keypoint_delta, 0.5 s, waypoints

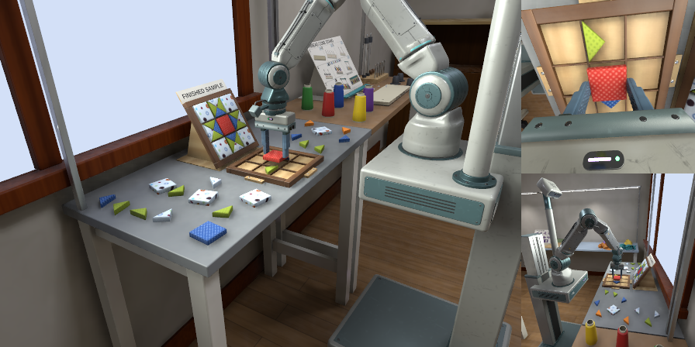R 28 410 1059, 0 100 0, -83 0 55, 56. Base. Camera 1300, -2 41 91, 100 4 0

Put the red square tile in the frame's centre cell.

R500511500494501503504501496
